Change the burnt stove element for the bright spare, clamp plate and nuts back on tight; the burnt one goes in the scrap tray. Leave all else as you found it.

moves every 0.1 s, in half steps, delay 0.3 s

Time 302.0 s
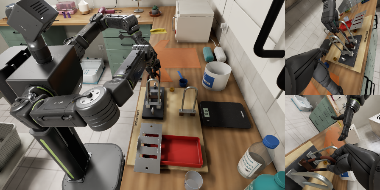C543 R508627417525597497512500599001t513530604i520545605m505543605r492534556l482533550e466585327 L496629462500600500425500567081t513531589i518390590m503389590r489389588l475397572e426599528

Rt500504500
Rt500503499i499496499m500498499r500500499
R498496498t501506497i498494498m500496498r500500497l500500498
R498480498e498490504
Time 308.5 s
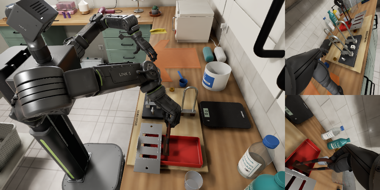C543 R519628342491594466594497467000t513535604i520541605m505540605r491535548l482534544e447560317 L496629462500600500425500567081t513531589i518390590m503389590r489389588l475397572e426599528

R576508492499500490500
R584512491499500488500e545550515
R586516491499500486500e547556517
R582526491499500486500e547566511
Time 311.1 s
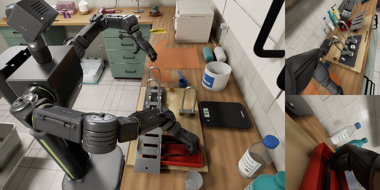C543 R544669340520591463588467467000t513533604i520540605m506540606r491535551l482534546e466599318 L496629462500600500425500567081t513531589i518390590m503389590r489389588l475397572e426599528

Rt500492500i500512501m500512500r500500501l500500501
R494492498t500487500i500516501m500519499r500500502l500499502
R494482498t500486500i500515500m499519498l500499503
R494466498t500491500m499509500r500500502
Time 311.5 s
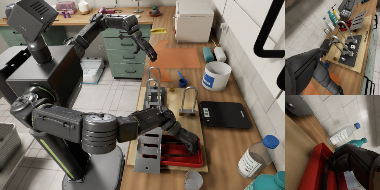C543 R544668340520591463588467467002t513530605i520543606m506545606r491535551l482534546e466598318 L496629462500600500425500567081t513531589i518390590m503389590r489389588l475397572e426599528

R492444498t500498500m500501501
R490428501500498500500r500500501l500500501
R492420508500486504500t500502500m500498500e481452485
R495422516498474508500r500499501
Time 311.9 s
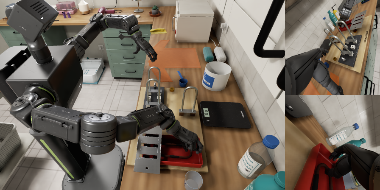C543 R543665340520591463588467467033t513516605i520560606m505563605r491535553l482533549e465596316 L496629462500600500425500567081t513531589i518390590m503389590r489389588l475397572e426599528

R499430524499462510500l501500501
R502438526499458510500
R504442528499456512500r500499501
R504444528499456512500
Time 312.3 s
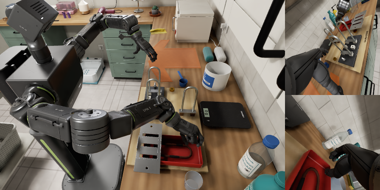C543 R542652342521591464592469476031t513518605i520560606m505561605r491535554l482533549e461588313 L496629462500600500425500567081t513531589i518390590m503389590r489389588l475397572e426599528

R506444528501454512500e481472489
R504444526501454512500e484472493
R504444526501454512500
R504444526501456512500
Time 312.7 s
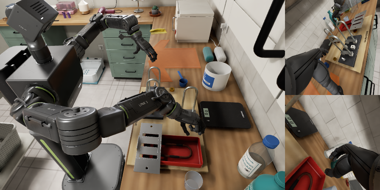C543 R544642347523592469597477502031t513518605i520560606m505561605r491534555l482533550e457583310 L496629462500600500425500567081t513531589i518390590m503389590r489389588l475397572e426599528

R506444528499456510500
R506446530499454510500
R504448534499454510500
R504454536501454510500
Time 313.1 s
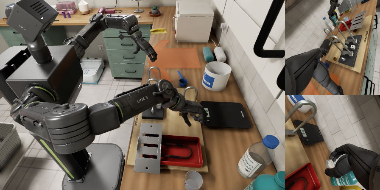C543 R545632352523594476595484528031t513518605i520560606m505561605r491534555l482533550e455579309 L496629462500600500425500567081t513531589i518390590m503389590r489389588l475397572e426599528

R504460540500454508500
R505464544500454506500
R505468550498452504500
R503476556498452504500
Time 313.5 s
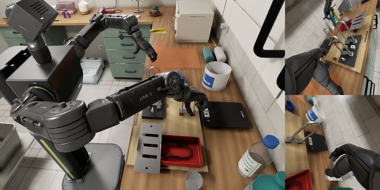C543 R546624358523596482584490553031t513518605i520560606m505561605r491534555l482533550e456579310 L496629462500600500425500567081t513531589i518390590m503389590r489389588l475397572e426599528

R504482560500452502500
R504486564502454500500e533522544
R504490566502454500500e533522550
R504492568500454500500e531524558
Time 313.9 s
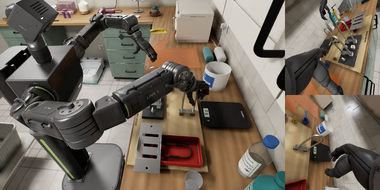C543 R547618368524596488566493575031t513518605i520560606m505561605r491534555l482533550e461583315 L496629462500600500425500567081t513531589i518390590m503389590r489389588l475397572e426599528

R504492568500452500500e534524570
R504492568500452498500
R504494566502454498500
R504502562502458498500
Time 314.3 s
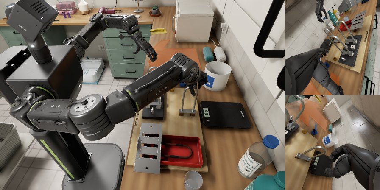C543 R549617380526596495542493590031t513518605i520560606m505561605r491534555l482533550e466587325 L496629462500600500425500567081t513531589i518390590m503389590r489389588l475397572e426599528

R501520544502470500500
R499536524500482500500
R498532506
hold
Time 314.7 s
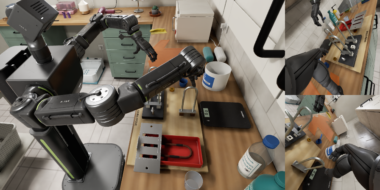C543 R550616392527596503516492598031t513518605i520560606m505561605r491534555l482533550e471591339 L496629462500600500425500567081t513531589i518390590m503389590r489389588l475397572e426599528

hold
hold
hold
R494510496502498500500t500505500i500493500m500495500
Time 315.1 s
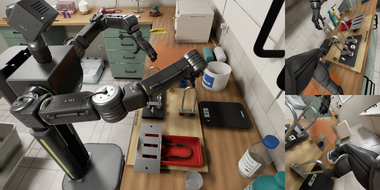C543 R550621394527596505511492599031t513518605i520560606m505561605r491534555l482533550e472593340 L496629462500600500425500567081t513531589i518390590m503389590r489389588l475397572e426599528

R492522494
R492532492t500505500i500493500m500495500
R494532494t500505500i500493500m500495500
R496522496t500504500i500493500m500495500
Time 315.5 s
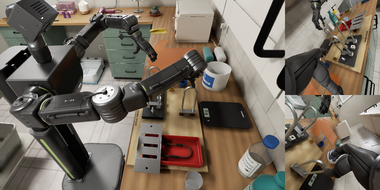C543 R550622394527596505511492599025t513520605i520557606m505559605r491534555l482533550e472594338 L496629462500600500425500567081t513531589i518390590m503389590r489389588l475397572e426599528

Rt500505500i499493499m500495500
Rt500505500i499492499m500495500
Rt500505500m500495500
Rt500501500i500499500m500495500
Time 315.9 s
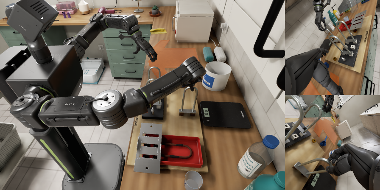C543 R550627394526596506510491599012t513526605i520548606m505552605r491534555l482533550e472597336 L496629462500600500425500567081t513531589i518390590m503389590r489389588l475397572e426599528

Rm500495500
Rt500503499i500499499
Rt500508498i499495499m500499499r500500499l500500499
Rt501512497i499494499m500498498r500500497l500500498
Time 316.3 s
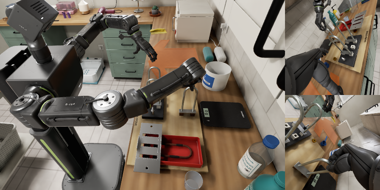C543 R550627394526596506510491599006t513528605i520545606m505547606r491534555l482533550e472597336 L496629462500600500425500567081t513531589i518390590m503389590r489389588l475397572e426599528

hold
Rt500510497i498494498m500496498l501500498
Rr500500498l501500498
Rr500500498
